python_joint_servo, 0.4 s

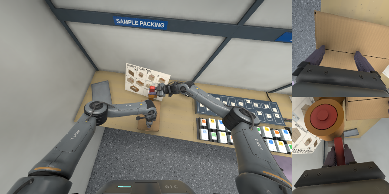R joints 55 34 -81 73 -33 18 33, 567 -39 1058, 16 80 -57, -98 10 -14, 26. L joints 59 2 -106 75 -65 -25 64, 359 -28 916, 0 0 -100, 99 -11 0, 94. Torso joints 656. Base. Head 0 67. Camera 218 0 1765, 39 0 -92, 0 -100 0
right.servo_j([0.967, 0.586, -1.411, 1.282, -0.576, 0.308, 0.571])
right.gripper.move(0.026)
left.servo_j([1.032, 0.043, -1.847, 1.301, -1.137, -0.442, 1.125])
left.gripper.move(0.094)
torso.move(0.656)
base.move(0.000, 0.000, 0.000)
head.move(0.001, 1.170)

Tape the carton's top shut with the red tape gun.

right.servo_j([0.960, 0.641, -1.384, 1.403, -0.587, 0.253, 0.605])
right.gripper.move(0.000)
left.servo_j([1.026, 0.042, -1.851, 1.294, -1.129, -0.442, 1.122])
